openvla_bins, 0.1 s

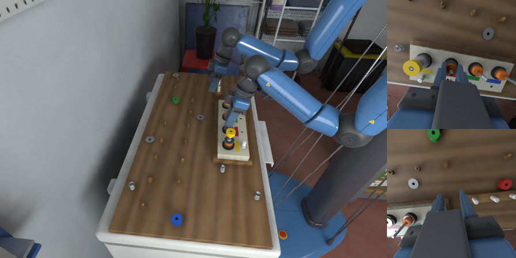R 83 -191 1011, -26 70 67, 3 -68 73, 39. L 132 -32 837, -26 69 68, 9 -68 73, 25. Base. Camera 654, 2 -73 -69

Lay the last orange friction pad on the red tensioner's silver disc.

128 128 128 128 128 128 107 128 132 132 128 128 128 57 128 128 128
